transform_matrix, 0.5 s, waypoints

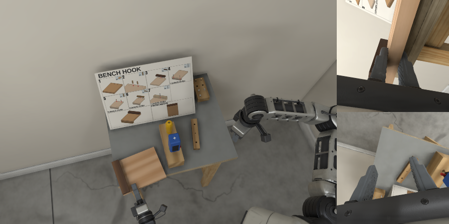R 391 -290 278, -1 0 -100, 0 100 0, 54. L 580 107 11, 93 -37 -1, -1 0 -100, 18. Base. Camera 297 177 1253, 32 -31 -90, -70 -71 0
right matrix: -1.000 0.000 -0.006 0.391 0.000 1.000 0.000 -0.290 0.006 0.000 -1.000 0.278; gripper: 0.054
left matrix: -0.369 -0.010 0.930 0.580 -0.930 0.004 -0.369 0.107 0.000 -1.000 -0.011 0.011; gripper: 0.018
base: 0.000 0.000 0.000

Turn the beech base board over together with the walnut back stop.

right matrix: -1.000 0.000 -0.006 0.390 0.000 1.000 0.000 -0.290 0.006 0.000 -1.000 0.278
left matrix: -0.330 0.191 0.924 0.587 -0.804 0.457 -0.381 0.097 -0.495 -0.869 0.003 0.102; gripper: 0.000
